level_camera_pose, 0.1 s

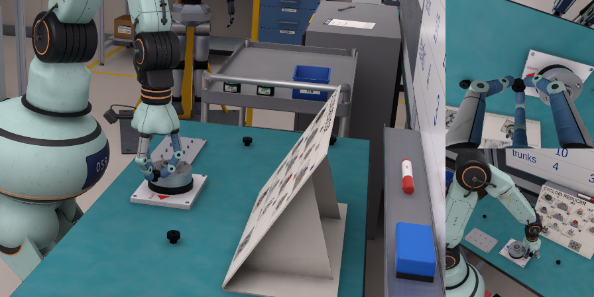R -113 573 1411, 0 100 -1, 45 1 89, 19, tips 0 -19 146, 14 8 146, -15 9 146. Base. Camera 656, 2 34 94, 100 -5 0
R472643603500600499545501589019t500500500i500500500m500500500 B500500500

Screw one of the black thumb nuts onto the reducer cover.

R472640614500600500502500600004t500513494i484491491m515488490
